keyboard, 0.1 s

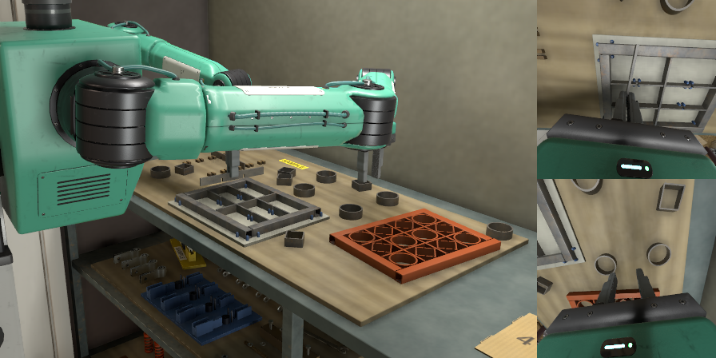R 236 461 1363, -1 100 0, 77 1 63, 36. L -83 477 1427, 0 100 0, 52 0 -85, 4. Base. Camera 1422, 0 33 94, 100 -1 0

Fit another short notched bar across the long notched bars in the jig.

L> f3 s7 q2 x4
